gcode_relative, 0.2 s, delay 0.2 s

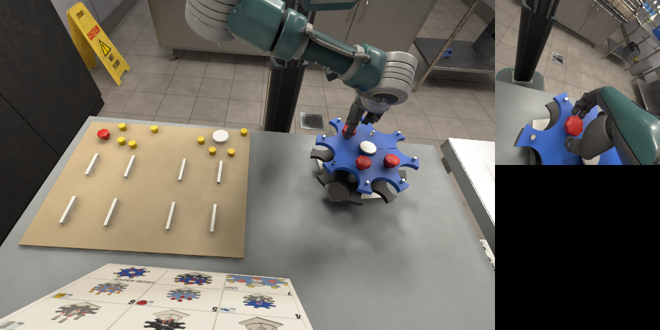R 408 5 157, 8 -6 -100, -78 61 -10, 39, tips 15 20 124, 24 73 126, 7 74 125, -10 40 66, -21 39 59. Base. Camera 808 -357 611, -58 13 -81, 17 98 4

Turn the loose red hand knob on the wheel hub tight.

G91 G1 X-0.2 Y-0.7 Z0.1 A0.1 B0.3 C22.8 S38.7
